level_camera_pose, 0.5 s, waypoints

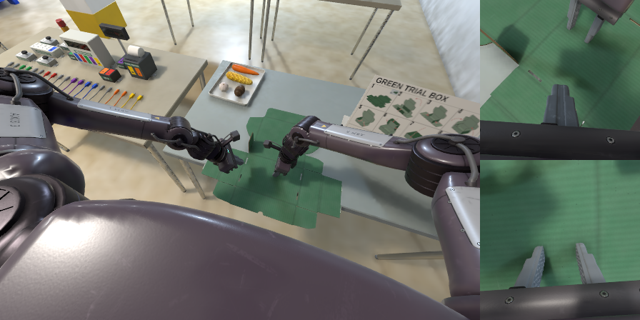R 160 691 348, -14 99 4, 33 0 95, 40. L 0 600 336, 55 81 20, 30 3 -95, 0. Base. Camera 1507, 0 87 50, 100 0 0
R540673337486599504533500595040 L500650334555581520530503405000 B500500500

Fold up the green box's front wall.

R540675337486599504532501595040 L496663302555575536553501415000 B500499500
